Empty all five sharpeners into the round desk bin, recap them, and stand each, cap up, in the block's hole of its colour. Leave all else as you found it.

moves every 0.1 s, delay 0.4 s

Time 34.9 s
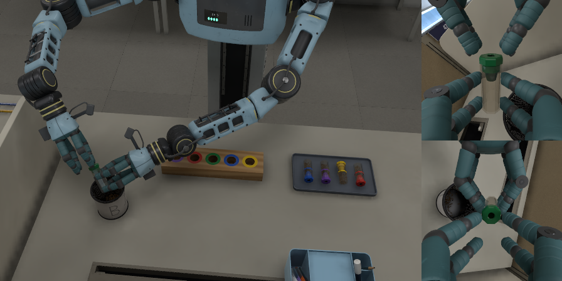C548 R421711419542575449519437424015t519484630i519515630m481515630r481485630e396668524 L433722414411522459481563575017t519515630i519482632m481483632r481516631e548692472

Rt500511495i500483491m500483491r500517491
R503503499t500493503i500508504m500507503r500493503
R507509494t500496502i500504503m500503502r500497502 L501498503
R509513492t500494503i500509504m500508503r500491503 L500496503
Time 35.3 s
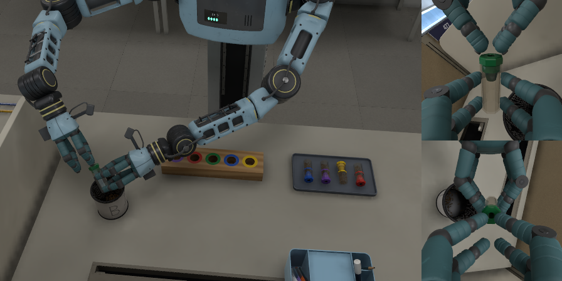C548 R421711419542575449519437424000t519493627i519504626m481506627r481495627e396668524 L433722414411522459481563575017t519515630i519482632m481483632r481516631e548692472

R509513492t500495503i500507503m500505503r500494503 L498493505
R508511494t500498502i500501501m500499500r500501500 L496490508
Rt500503499i500493497m500488495r500512495
R505505499t500508497i500485493m500480490r500521490 L495490509
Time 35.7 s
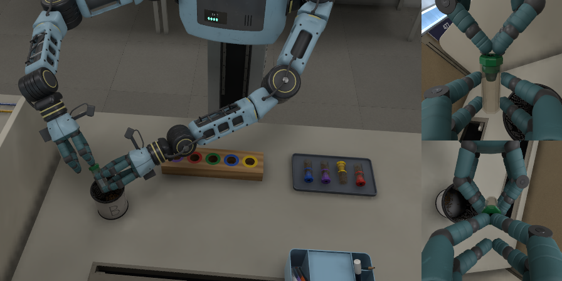C548 R422713418542575449519437424000t519491628i519507628m481509629r481492629e397668523 L433722414412523459481563575017t518515630i519482632m481483632r481516631e548693472

R501499503i500486494m500484492r500517492 L496493506
R499494504t500506499i500489496m500488494r500512494 L497495505
R498492505t500505499 L499496504
R499493504t500503499i500493496m500491495r500509495
